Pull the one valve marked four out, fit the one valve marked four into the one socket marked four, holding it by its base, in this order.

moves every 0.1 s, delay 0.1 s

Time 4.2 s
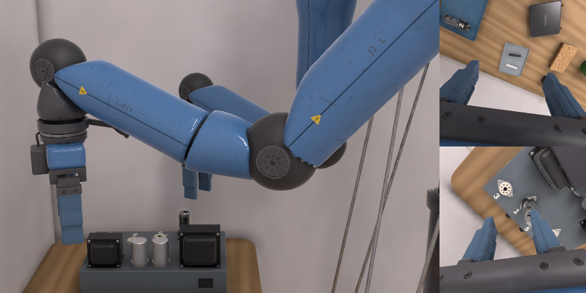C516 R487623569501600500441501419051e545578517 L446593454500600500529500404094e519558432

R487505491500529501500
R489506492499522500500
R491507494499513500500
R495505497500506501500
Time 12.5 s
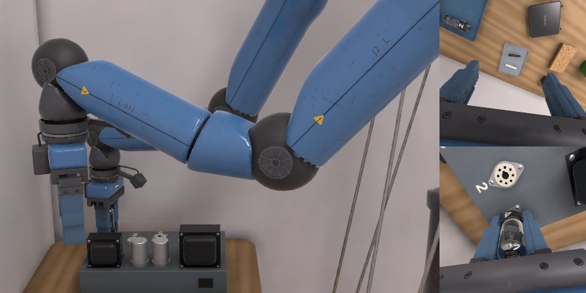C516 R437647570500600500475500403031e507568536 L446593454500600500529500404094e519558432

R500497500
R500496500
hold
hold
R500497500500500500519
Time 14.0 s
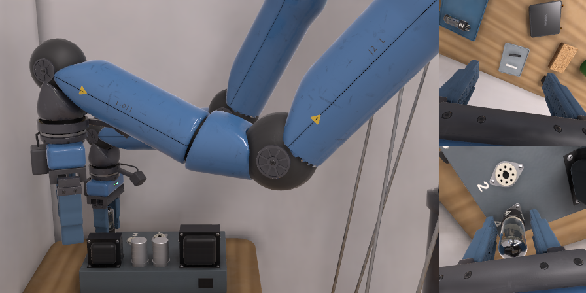C516 R437644570500600500475500403050e508569536 L446593454500600500529500404094e519558432

R500468500500500500540
R500463500500500500540
R500461500
R500462500
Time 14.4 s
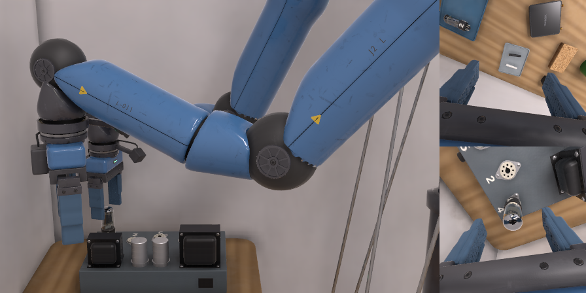C516 R437628570500600500475500403090e509570535 L446593454500600500529500404094e519558432

R500465500
R500474500
R500484500
R500493500
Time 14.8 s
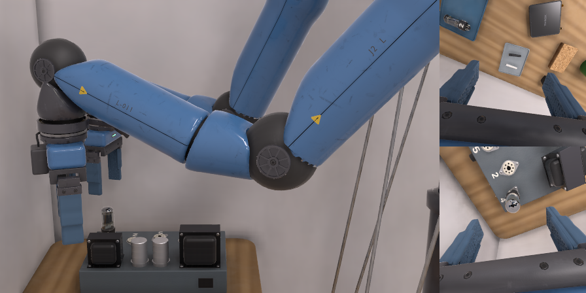C516 R437617570500600500475500403093e509569535 L446593454500600500529500404094e519558432

R500498500
hold
hold
hold
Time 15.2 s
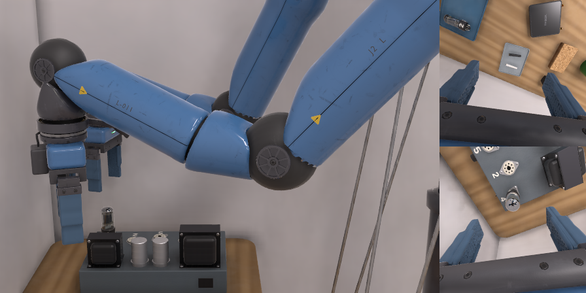C516 R437616570500600500475500403093e508569535 L446593454500600500529500404094e519558432

hold
hold
hold
hold
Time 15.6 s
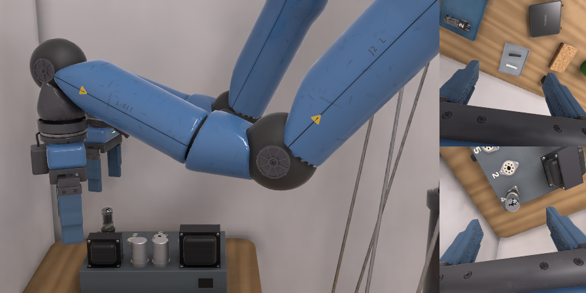C516 R437616570500600500475500403093e508569535 L446593454500600500529500404094e519558432

done
